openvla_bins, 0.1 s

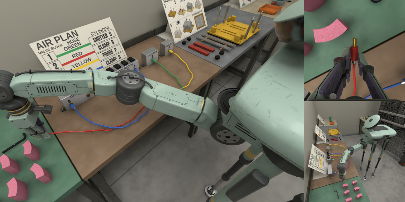R -424 125 628, -1 68 73, -22 -71 66, 13. Base. Camera 608, -2 -67 -74

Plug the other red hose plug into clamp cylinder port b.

132 118 127 123 127 140 1 128 128 128
